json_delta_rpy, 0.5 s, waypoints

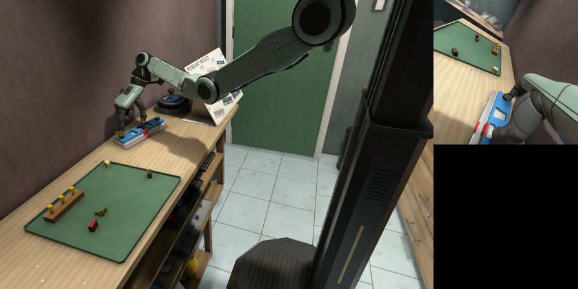R 754 -57 76, 1 0 -100, 35 94 0, 48, tips 19 11 149, 18 103 149, 8 52 89, -13 49 79. Base. Camera 65 713 585, 32 -78 -54, -93 -37 -2

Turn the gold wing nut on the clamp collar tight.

{"arm": {"position": {"x": 2.6, "y": 32.6, "z": -0.5}, "rotation": {"roll": 0.0, "pitch": 0.1, "yaw": 0.6}, "grip": 0.41, "thumb": {"thumb_x": 0.9, "thumb_y": 1.0, "thumb_z": -0.4}, "index": {"index_x": 2.8, "index_y": -2.4, "index_z": 0.9}, "middle": {"middle_x": 0.0, "middle_y": 0.6, "middle_z": -0.5}, "ring": {"ring_x": 0.0, "ring_y": 0.1, "ring_z": -0.7}}, "base": {"forward": -0.2, "left": 0.0, "turn_left": 0.0}}
